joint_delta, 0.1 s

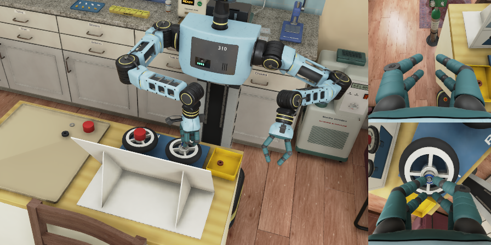R joints 84 14 -82 90 -96 96 43, 449 10 109, 0 0 -100, -85 -53 0, 9, tips 18 -13 131, 19 13 131, -19 12 131, -19 -12 131. L joints -17 74 19 136 54 -70 131, 469 333 142, 65 -1 -76, -1 -100 0, 24, tips 19 20 130, 19 -21 131, -19 -20 131, -19 20 131. Torso joints 691. Base. Camera 1494 293 1112, -73 -21 -64, -31 95 4

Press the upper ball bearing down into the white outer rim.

R492499493495493491496501t500500499i500500500m500500500r500500500 L503504496498501502502501i500499500m500500500r500501500 B500500500
